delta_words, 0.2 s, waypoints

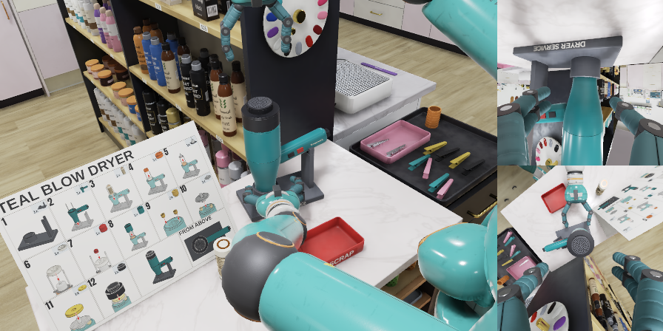R -8 325 817, -1 100 0, -99 -1 -11, 95, tips 0 -56 146, 12 56 147, -12 56 147. L 5 638 756, -9 34 94, -100 0 -9, 88, tips 0 53 146, 12 -52 147, -12 -52 147. Base. Camera 735, -5 60 80, 100 8 0

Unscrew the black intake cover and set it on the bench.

R left 1 down 8 close 6t500506500i500497500m500496500 L left 2 down 2 away 8 close 10t500493500i500504500m500504500 B500500500
